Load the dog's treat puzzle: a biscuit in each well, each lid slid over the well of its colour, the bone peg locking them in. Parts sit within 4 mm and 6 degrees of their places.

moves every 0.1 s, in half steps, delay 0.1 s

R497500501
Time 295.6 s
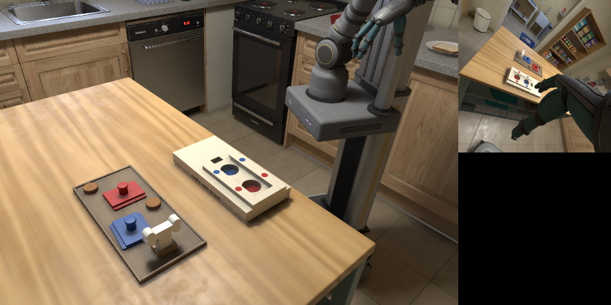C535 R583563439500600500403500475081t513490603i518589604m503590605e605539524

B504500503
B513500512
B526501525
B538503536
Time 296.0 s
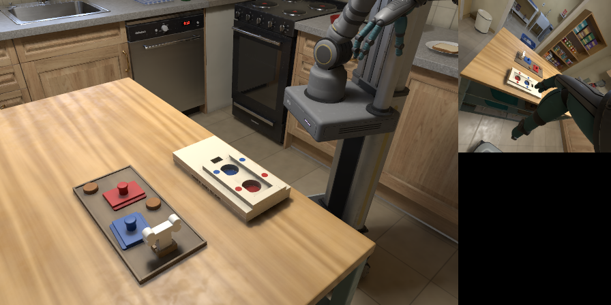C535 R583563438500600500404500472081t513490603i518589604m503590605e604539523

B549504546
B557504554
B562505559
B564505561
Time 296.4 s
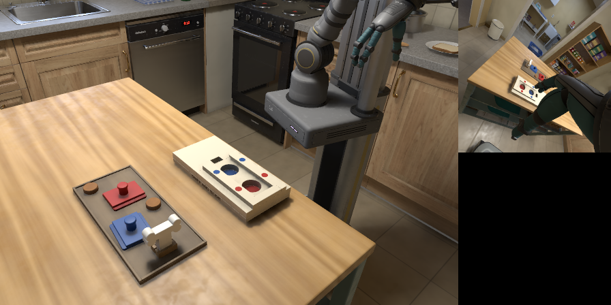C535 R579563428500600500409500459081t513490603i518589604m503590605e589539516

B564506561
B562505559
B556504553
R497498501 B547503545
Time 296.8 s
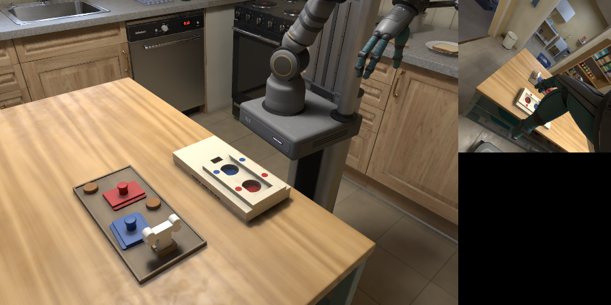C535 R576564415500600500417500444081t513490603i518589604m503590605e571539504

B537503535
B525502524
B512500511
hold
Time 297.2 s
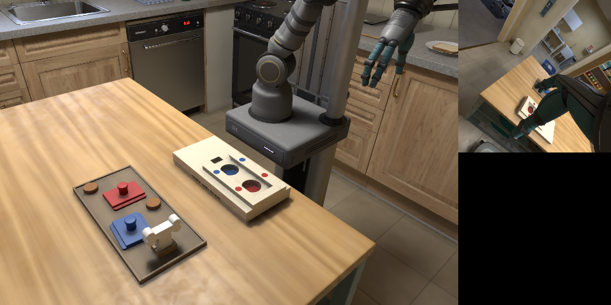C535 R575564407500600500423500436081t513490603i518589604m503590605e561539494

hold
hold
hold
hold
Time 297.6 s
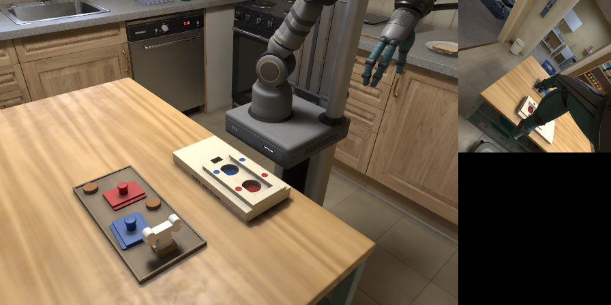C535 R576563408500600500423500436081t513490603i518589604m503590605e560539494

hold
hold
R472502502t500504501i500496501m500496500
R445508501500498500500t500510501i500490501m500490500
R409514503500496500500t500511501i500488501m500488500
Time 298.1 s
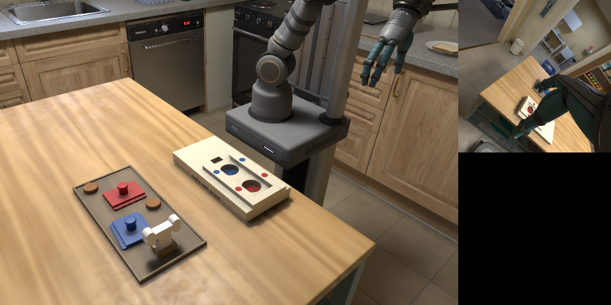C535 R574564408500600500423500436081t513492604i518586605m503587605e560539494

R384518503500494500500t500513500i500488500m500488500
R367524502500492500500t500511500i500489500m500488500
R358526503497492501500i500495500m500492500
R358530503499490502500t500505500i500497500m500497500
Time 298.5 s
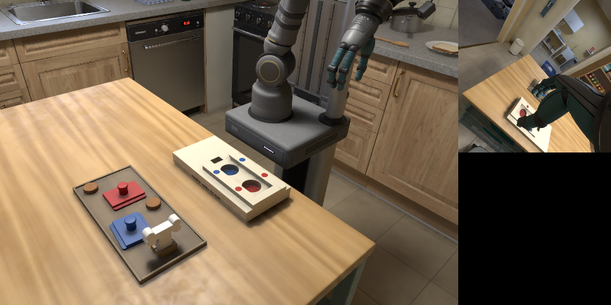C535 R556567408500600500425500434052t513507605i518571606m503572605e549535500

R358530505497490501500t500502500m500498500
R358532505500490500500t500501500m500499500
R358532503500490500500t500506500i500496500m500497500
R358534503499490502500t500499500i500500499m500499500e445504527
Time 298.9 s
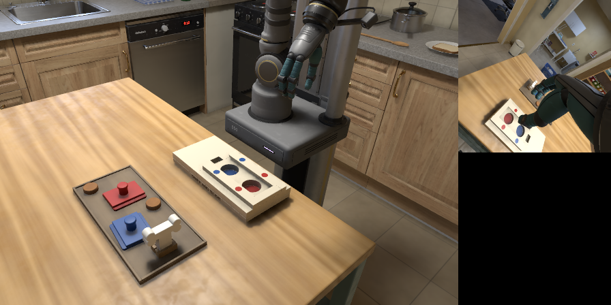C535 R533572409499600499429499430047t513510605i518570606m503569605e536533506

R360536504497490501500t500505500i500497500m500497500
R360538504497490501500t500500499i500499500m500498500
R360540504497490501500t500505500i500496500
R360540504499488502500t500499500i500499500e479504502
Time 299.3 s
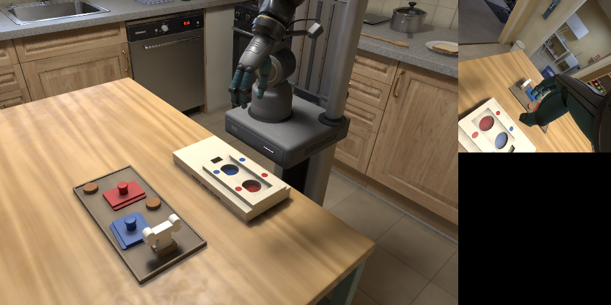C535 R511578409499600498433498426041t513513604i518567605m504567605e528534510

R360542504499488502500e481504494
R363542503497488501500i500501500e473506487
R363542503497490501500e449514488
R363546503497488501500e423524490
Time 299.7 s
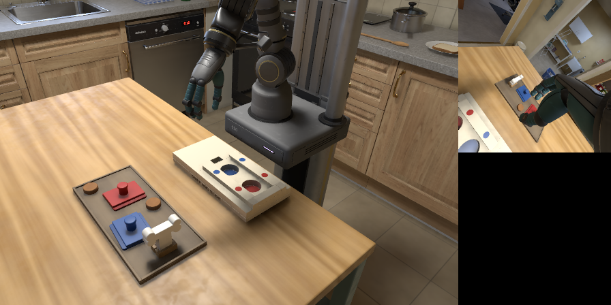C535 R489585410499600498439497421041t513513604i518566605m504566605e524535509

R362552505497488501500e406534493
R362556505499488502500e399544495
R365558503499488502500
R367562504499488502500
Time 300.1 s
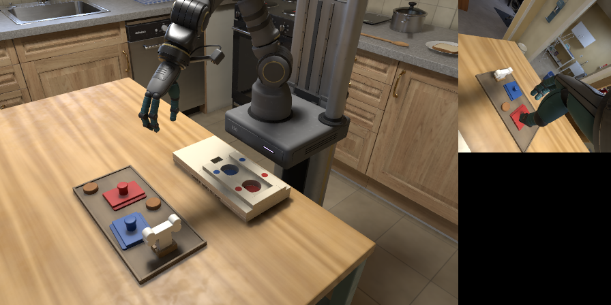C535 R467592410498600497444496417041t513512604i518566605m504566605e510539508

R371566503497488501500
R373570504497488501500
R377574503497488501500
R381582504497488501500
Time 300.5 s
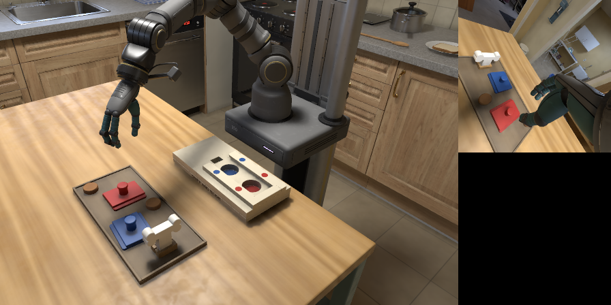C535 R446603411498600496450496413041t513512604i518566605m504566605e494550507

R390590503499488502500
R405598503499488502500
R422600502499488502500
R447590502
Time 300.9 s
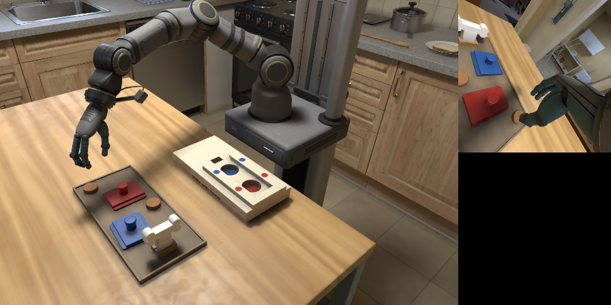C535 R428618411498600495457495410041t513512604i518566605m504566605e483565503

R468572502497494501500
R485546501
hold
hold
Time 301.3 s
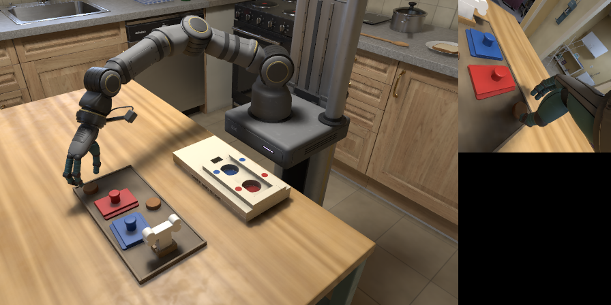C535 R423629411498600494460494409041t513512604i518566605m504566605e478575502

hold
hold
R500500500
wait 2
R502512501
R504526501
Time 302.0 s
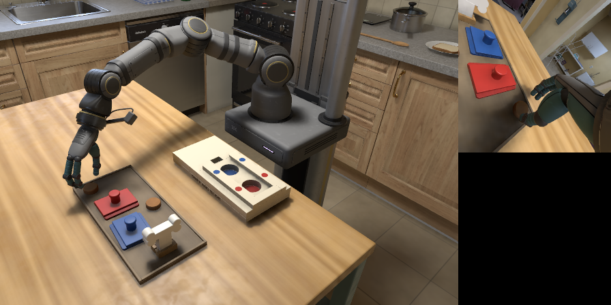C535 R423630411498600494460494409041t513512604i518566605m504566605e478575502

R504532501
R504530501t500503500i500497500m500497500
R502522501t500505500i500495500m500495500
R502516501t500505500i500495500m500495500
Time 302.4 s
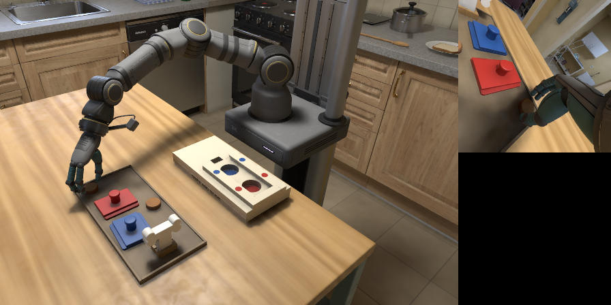C535 R423634411498600494460494409039t513513605i518565605m504565605e477577502

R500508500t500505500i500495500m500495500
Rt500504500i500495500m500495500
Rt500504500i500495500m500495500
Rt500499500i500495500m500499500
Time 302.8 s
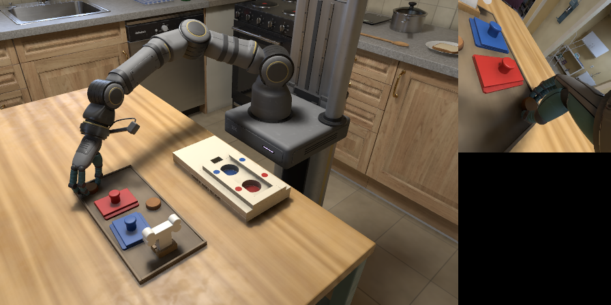C535 R423636411498600494460494409028t513518605i518559605m504559606e477577502

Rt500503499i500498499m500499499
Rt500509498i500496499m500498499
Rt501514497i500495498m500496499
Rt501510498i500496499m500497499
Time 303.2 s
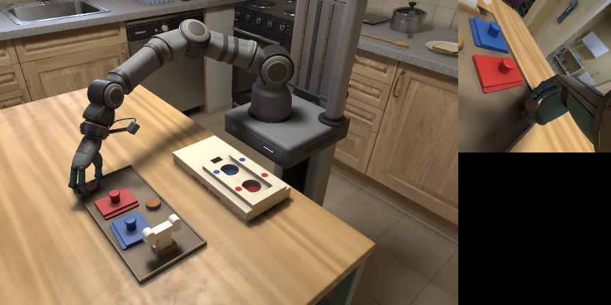C535 R423636411498600494460494409027t513519604i518557605m503558605e477577502

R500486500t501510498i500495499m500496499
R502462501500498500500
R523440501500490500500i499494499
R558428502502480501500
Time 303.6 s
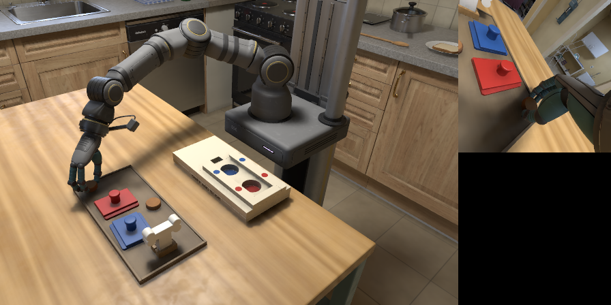C535 R424633411498600494460494408026t513520604i518558605m503558605e477577502

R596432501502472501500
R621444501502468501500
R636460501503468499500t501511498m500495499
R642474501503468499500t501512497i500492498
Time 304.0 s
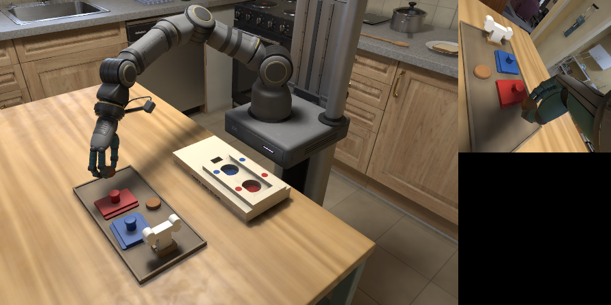C535 R438623411498600495474494404026t513519604i517557605m503558605e480569507

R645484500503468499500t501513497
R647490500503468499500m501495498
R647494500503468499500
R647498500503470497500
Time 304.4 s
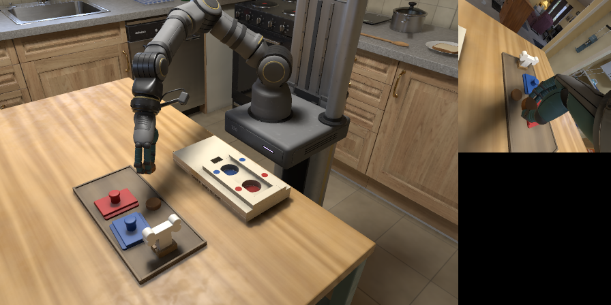C535 R462620411499600495492495400025t513520604i518557605m503558605e484562513

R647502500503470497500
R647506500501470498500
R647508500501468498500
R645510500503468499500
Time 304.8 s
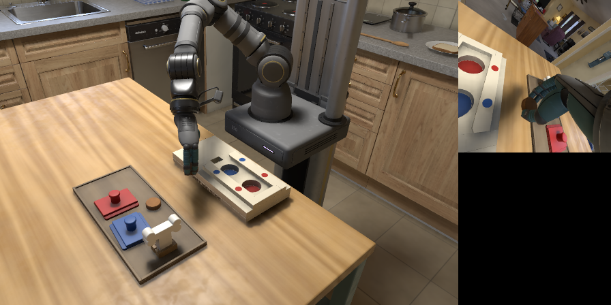C535 R486620411500600496509496400025t513520604i518557605m504558605e488557514

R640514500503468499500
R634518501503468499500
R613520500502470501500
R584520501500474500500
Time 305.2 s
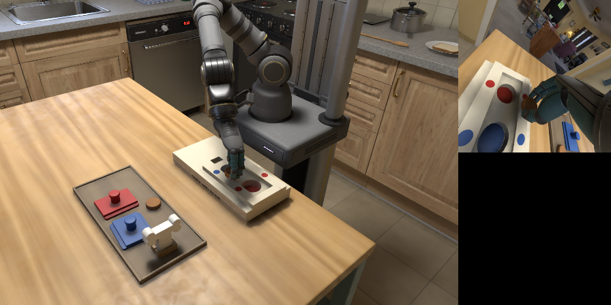C535 R509622411500600498526498404025t513520604i518557605m504558605e491554511

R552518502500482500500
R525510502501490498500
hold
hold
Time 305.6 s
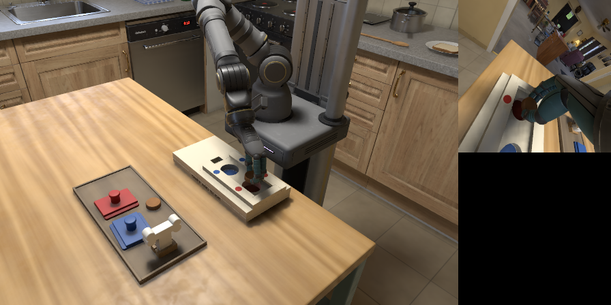C535 R518625411500600498536498407025t513520604i518557605m504558605e491554508

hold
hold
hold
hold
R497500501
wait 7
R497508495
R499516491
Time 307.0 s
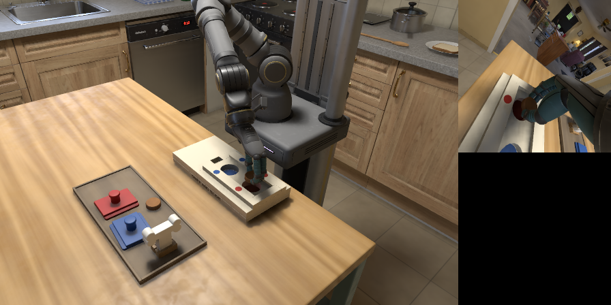C535 R517625411501600498536498407025t513520604i518557605m504558605e490554508

R499524491
R500524494t500510498i499494498m500496499
R499520497t500503500i500498500m500499500
R498512499t500499500i500501500m500501500
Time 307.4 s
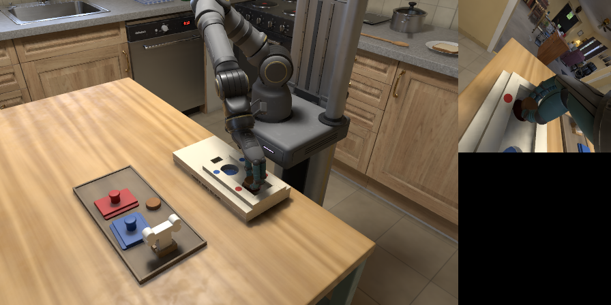C535 R517628409501600498536498407025t513520604i518557605m504558605e490555506

R498506499t500499500i500502500m500501500
Rt500499500i500502500m500502500
Rt500498500i500502500m500503500
Rt500497500i500503500m500504500
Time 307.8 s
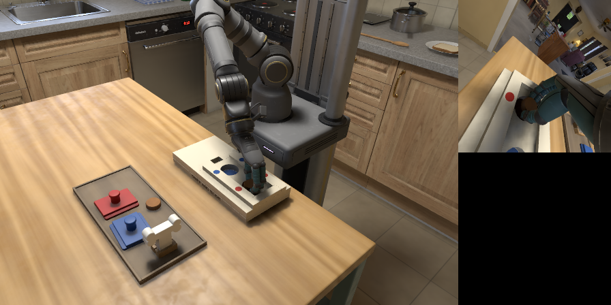C535 R517630409501600498536498407029t513518605i518559605m504560606e490555505

Rt500498500i500504500
hold
R494490500t500496500i500505500m500504500
R485472500
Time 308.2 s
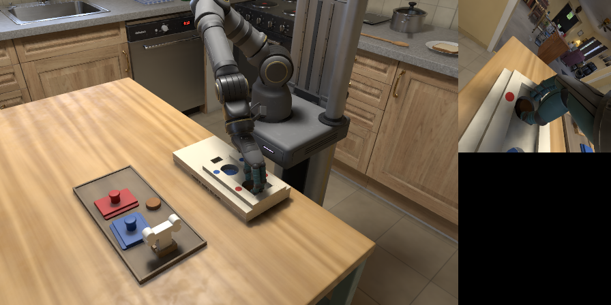C535 R517630409501600498536498407035t513516605i518563605m503564606e490555505

R462458494500502500500t500497500
R431452486500506500500
R401462481500508500500
R383474478500508500500
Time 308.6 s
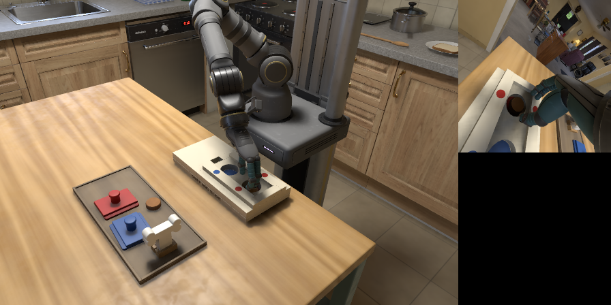C535 R512625408501600498535498406042t513512605i518567605m503567606e489556507

R373488477500508500500
R371498476500508500500
R369508477500508500500
R371514478499508502500
